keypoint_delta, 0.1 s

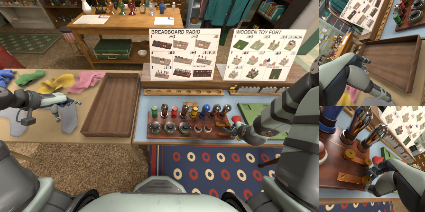R 379 585 259, -1 100 0, 54 1 84, 15, tips 8 25 104, 20 54 105, 4 53 104, -9 36 46. L -374 421 283, 0 100 0, -52 0 -86, 61, tips 12 11 103, 13 -89 104, 5 -36 62, -9 -34 55. Base. Camera 1396, 0 80 59, 100 -1 0

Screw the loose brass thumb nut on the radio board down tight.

R499500501505500516499500483t508527488i497486495m500489495r500500500 L500499500498501496503501504t500500500i500499500m500500500r500500500 B500500500
